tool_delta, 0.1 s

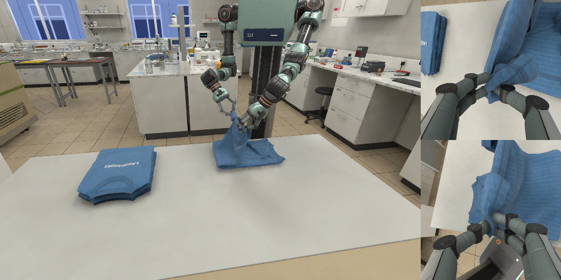R 113 412 1055, 53 73 -43, -85 46 -25, 0, tips 0 -8 143, 12 9 144, -12 8 144. L 144 410 838, -51 85 11, 83 46 32, 1, tips 0 9 143, 12 -8 145, -12 -10 145. Base. Camera 1412, -1 48 88, 100 1 0

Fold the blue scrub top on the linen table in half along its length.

R493500512504499501500t500517491i500488494m500488495 L495512508498495495499t500484492i500513493m500514493 B500500500
